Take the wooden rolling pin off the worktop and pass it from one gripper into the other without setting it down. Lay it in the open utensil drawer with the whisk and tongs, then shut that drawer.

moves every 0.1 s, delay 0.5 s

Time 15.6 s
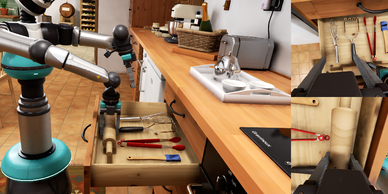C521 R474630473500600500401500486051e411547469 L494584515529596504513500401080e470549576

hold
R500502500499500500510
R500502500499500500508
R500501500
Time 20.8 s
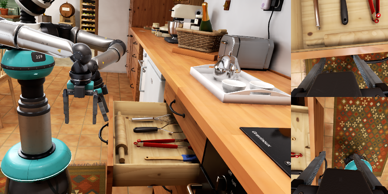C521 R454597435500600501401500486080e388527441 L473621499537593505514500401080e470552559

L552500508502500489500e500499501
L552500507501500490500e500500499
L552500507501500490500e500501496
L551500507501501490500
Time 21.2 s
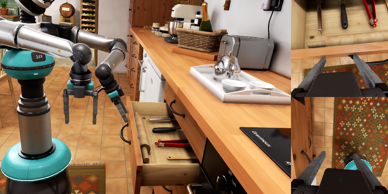C521 R454598435500600501401500486080e388527441 L493621502549587507514500401080e470552562

L545500506501501491500
L538500506501500493500
L530500504501500496500
L523500503
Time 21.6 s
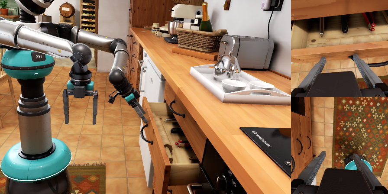C521 R454598435500600500401500486080e388527441 L515621505561579509514500401080e470552563

L519500503
L516500502
L511500502
L507500501
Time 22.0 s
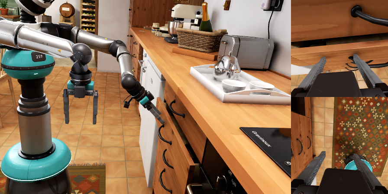C521 R454598435500600500401500486080e388527441 L534621508570571510514500401080e469554560

hold
hold
L500498500
L492494499
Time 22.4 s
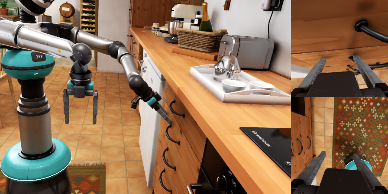C521 R454598435500600500401500486080e388527441 L541621508570571510514500401080e469554558

L477489497
L464485494e503487511
L460484494
L461485494
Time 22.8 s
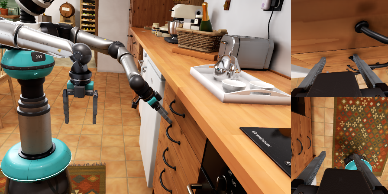C521 R454598435500600501401500486080e388527441 L541621508569571510514500401080e469555558

L470488496
L481492497
L490497499
hold
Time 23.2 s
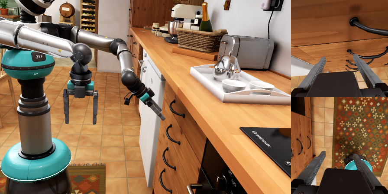C521 R454598435500600501401500486080e388527441 L530616507570571509513500401080e470551562

hold
hold
hold
hold
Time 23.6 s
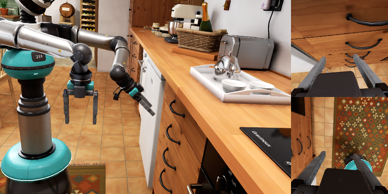C521 R454598435500600501401500486080e388527441 L519611505570571509513500401080e470548564

hold
hold
hold
hold
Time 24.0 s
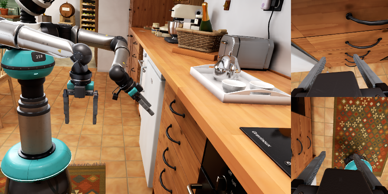C521 R454598435500600501401500486080e388527441 L518611506570571510514500401080e470548564

hold
hold
hold
hold
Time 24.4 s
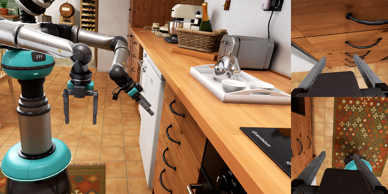C521 R454598435500600501401500486080e388527441 L518611506570571510514500401080e470548564

done
